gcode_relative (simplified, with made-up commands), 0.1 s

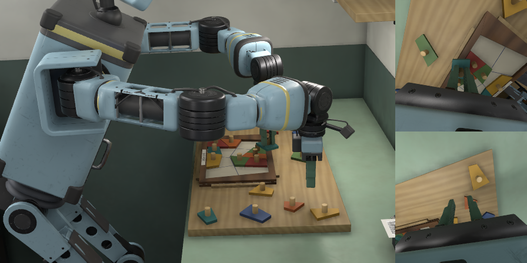R 594 -275 90, -1 1 -100, -15 -99 0, 30. L 523 -23 93, 0 0 -100, -97 -24 0, 13. Base. Camera 324 -1715 799, 0 93 -37, 100 -2 -6

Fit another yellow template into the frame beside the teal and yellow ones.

T1 G91 G1 X6.7 Y-16.6 Z-3.6 A-0.2 B-0.1 C-0.4 S29.7
T2 G91 G1 X-8.9 Y-16.8 Z-2.8 A0.0 B0.0 C-6.0 S6.4
